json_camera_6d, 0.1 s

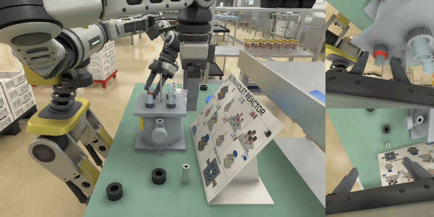R 61 -35 490, -1 89 46, 3 -45 89, 110. L -45 -76 861, -45 89 5, 62 35 -70, 53. Base. Camera 523, 1 -89 -45
{"right": {"position": [0.061, -0.035, 0.490], "rotation": [-1.000, -0.017, 0.022, 0.028, -0.455, 0.890], "gripper": 0.110}, "left": {"position": [-0.045, -0.076, 0.861], "rotation": [0.636, 0.285, 0.717, 0.625, 0.355, -0.695], "gripper": 0.053}, "base": [0.000, 0.000, 0.000]}

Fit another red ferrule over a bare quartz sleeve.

{"right": {"position": [0.062, -0.035, 0.490], "rotation": [-1.000, -0.017, 0.022, 0.028, -0.455, 0.890], "gripper": 0.110}, "left": {"position": [-0.045, -0.093, 0.852], "rotation": [0.637, 0.285, 0.717, 0.625, 0.354, -0.696], "gripper": 0.053}, "base": [0.000, 0.000, 0.000]}
